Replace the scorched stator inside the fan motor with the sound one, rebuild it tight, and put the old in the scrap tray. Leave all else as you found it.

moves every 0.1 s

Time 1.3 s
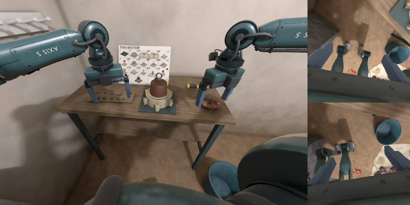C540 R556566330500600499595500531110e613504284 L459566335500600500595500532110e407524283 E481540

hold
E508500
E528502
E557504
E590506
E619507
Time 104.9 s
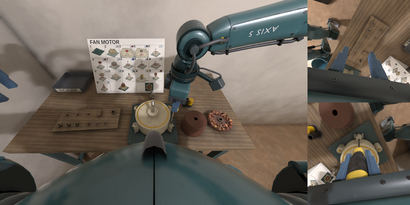C550 R520577311503600501460502408029e591504298 L402552302500600500466500594044e366530246 E500550

R500500501499560500500e496487494
R501499501500560500500
R500499500500560500500
R500500499500560500500
R501500500499560500500e493484493
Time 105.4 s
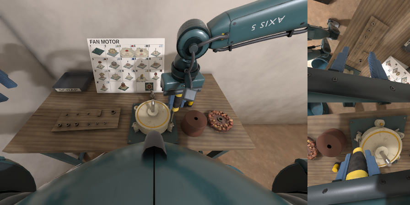C550 R520577312503600501400503492029e588497295 L402551302500600500466500594044e366530246 E500550

R501500500499560500500
R500500500500560500500
R500500500500560500500
R500500499500556500500
R501502500500536500500
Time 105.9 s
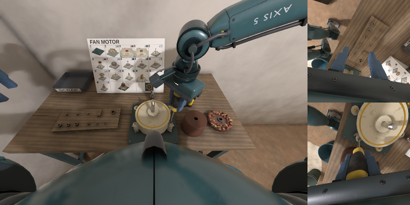C550 R520577312502600501445501583029e584488291 L402552302500600500466500594044e366530246 E500550

R500504500500514500500
R500505500
R500505500500496500500
R500504500500476500500e502506505
R500504500500454500500e506513508
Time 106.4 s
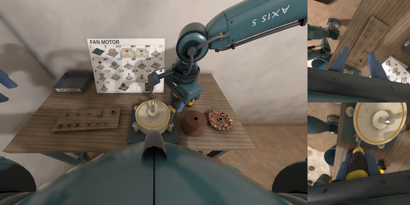C550 R520578312502600501445501583029e584489292 L402552302501600500466500594044e366530246 E500550

R500504500500442500500e509518509
R500504500500439500500e510519509
R500504500500438500500e509518509
R500504500500438500500e508517509
R500504500500439500500e507517508
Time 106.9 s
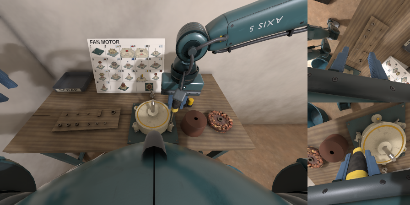C550 R520578312503600501400503492029e588496296 L402552302501600500466500594044e366530246 E500550

R501504500500439500500e507517507
R501504500500439500500e506516506
R500504499500439500500e505515506
R500504499500439500500e504515506
R500504499500439500500e504514505
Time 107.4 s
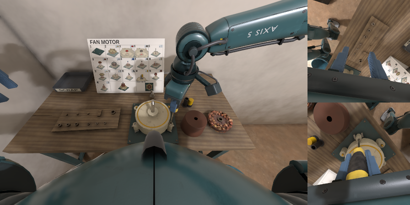C550 R519578312502600501450502414029e591503298 L402552302501600500466500594044e366530246 E500550

R501504499500439500500e504515505
R501504499500438500500e504513504
R501504499500438500500
R500504499500439500500
R500504499500439500500
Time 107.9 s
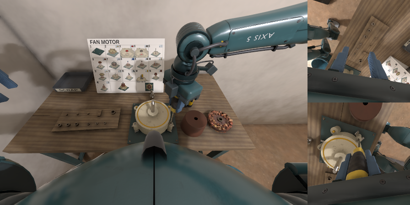C550 R519578311502600501562500421029e592509300 L402552302500600500466500594044e366530246 E500550

R501503499500439500500e502512503
R501503499500439500500
R501503500500438500500
R501503500499438500500e501510503
R501503500499443500500
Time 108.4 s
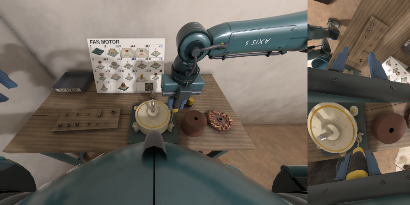C550 R519578311502600501598498518029e594515302 L402552302500600500466500594044e366530246 E500550

R500503499500463500500
R500503499500485500500
hold
hold
R500499499499499500500
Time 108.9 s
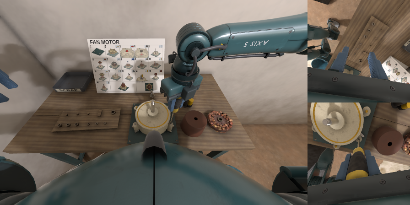C550 R519578311502600501588498548029e594516302 L402552302500600500466500594044e366530246 E500550

R500496499499503500500
R500496500499523500500
R500498500499546500500e499491497
R500499500500557500500
R499499501500559500500
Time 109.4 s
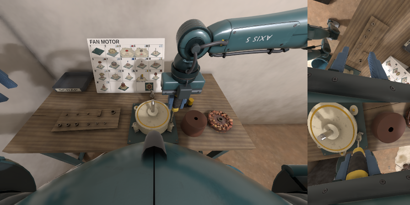C550 R519577311502600500600498497029e593513301 L402551302500600500466500594044e366530246 E500550

R500500500500560500500e498489497
R500500501500561500500
R500500501500560500500
R500500500500560500500e498488496
R500499500500560500500
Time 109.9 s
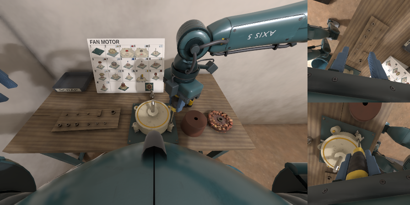C550 R519577311502600501544500410029e592507299 L402552302500600500466500594044e366530246 E500550

R500499500500560500500
R500500501500560500500e496487496
R500500501500560500500
R500500501500560500500
R501500500500560500500e496486494
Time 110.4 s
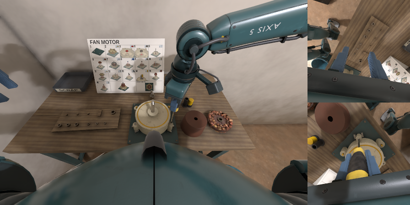C550 R520577311503600501441503419029e590501297 L402552302500600500466500594044e366530246 E500550

R501500500500560501500
R501500500500560500500e494484493
R500500500499560500500
R500500501499560500500
R500500500500560500500e491483491
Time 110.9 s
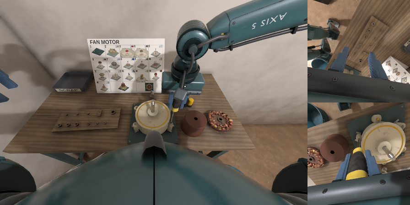C550 R520577311503600501400503503029e587494294 L402552302500600500466500594044e366530246 E500550

R501500500500560500500
R500499499500560500500
R500500500499556500500
R500502500499536500500
R500504500
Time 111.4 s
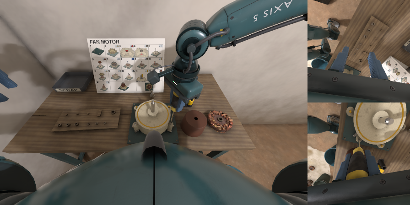C550 R520577312503600500454501589029e582486290 L402552302500600500466500594044e366530246 E500550

R501504500500502500500
R500504500500496500500
R500504500500476500500e502506505
R500504500500453500500e507512508
R500504500500441500500
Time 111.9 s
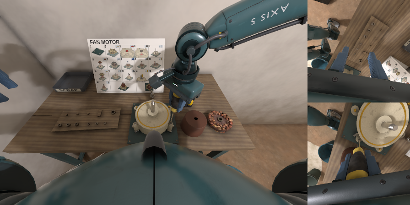C550 R520578312503600501430502571029e583488292 L402552302501600500466500594044e366530246 E500550

R500504500500439500500
R500504500500439500500
R501504500500439500500e510517508
R501504500500439500500e508516507
R500504499500439500500e508516507
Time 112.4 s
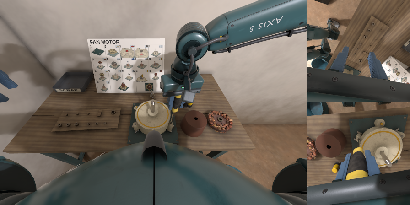C550 R520578312503600501404503471029e588497296 L402552302501600500466500594044e366530246 E500550

R500504499500439500500e507516507
R500504499500439500500e506516506
R501504499500439500500e506516506
R501504499500438500500e506515505
R501504499500438500500e505515505
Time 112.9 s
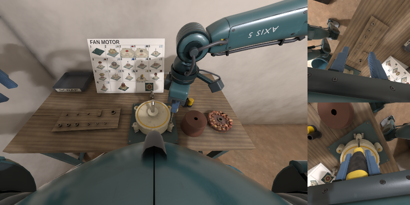C550 R519578311502600502469502405029e591504298 L402552302501600500466500594044e366530246 E500550

R500504499500439500500e504515505
R500504500499439500500e503514505
R500504500499439500500e502514505
R501504499500439500500e503513504
R501504499500439500500e503513504
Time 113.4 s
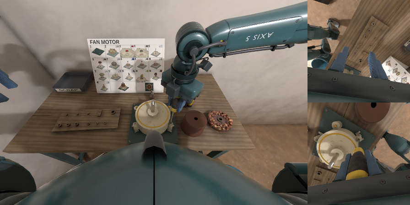C550 R519578311502600501570499428029e592509300 L402552302501600500466500594044e366530246 E500550

R501504499500438500500e503513503
R501504499499438500500e502512503
R501504499499439500500
R501504499499443500500
R500504499499463500500
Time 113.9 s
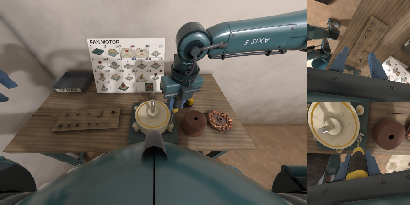C550 R519578311502600501593498537029e593515302 L402552302501600500466500594044e366530246 E500550

R500504499499484500500
hold
hold
R501500499
R500496499499504500500
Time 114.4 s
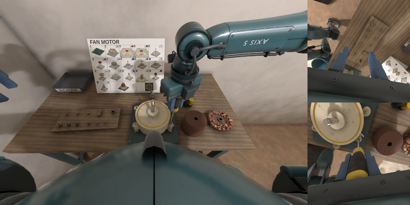C550 R519578311502600501587498549029e593515302 L402552302500600500466500594044e366530246 E500550

R500495499499524500500e501491497
R500497499499545500500
R500499501500557500500
R500500501500560500500
R499500501500560500500e498489497
